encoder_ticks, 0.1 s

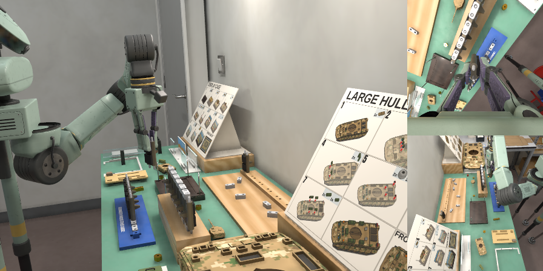R joints -42 111 51 117 52 111 -27, 519 -129 1038, 1 1 -100, -88 -47 -1, 18. Torso joints 565. Base. Camera 412 -1143 1275, 24 95 -22, 96 -26 -6
1571,3317,2634,3375,2636,3312,1736,18,565,0,0,2048

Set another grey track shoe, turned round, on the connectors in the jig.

1623,3304,2613,3438,2609,3293,1828,0,566,0,0,2048
